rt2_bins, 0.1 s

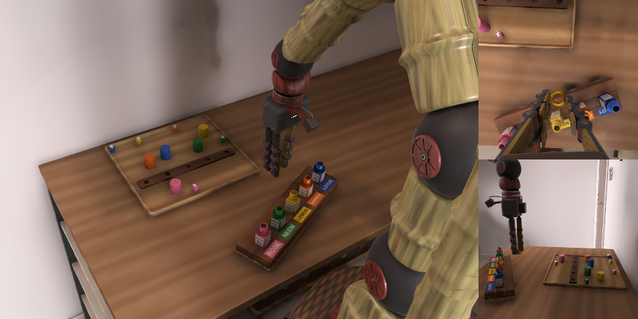R 427 -248 132, 3 -1 -100, -23 -97 0, 25. Base. Camera -36 504 878, 47 -61 -65, -77 -63 4

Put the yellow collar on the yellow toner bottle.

0 113 132 128 128 128 128 215 128 128 128
